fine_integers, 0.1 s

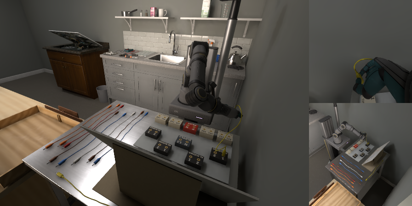R 365 276 262, -81 22 -54, 32 94 -9, 1, tips 14 29 90, 15 48 92, 5 38 53. Base. Camera 1023 229 621, -78 -40 -49, -47 88 1
36494,27566,26205,-3953,-21042,-986,68,1436,2944,9022,1527,4784,9222,542,3759,5262,0,0,0

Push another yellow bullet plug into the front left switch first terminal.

36239,28939,22103,-2768,-20801,-1553,0,1656,4420,8261,1841,3375,8272,544,3686,5318,3,14,-3
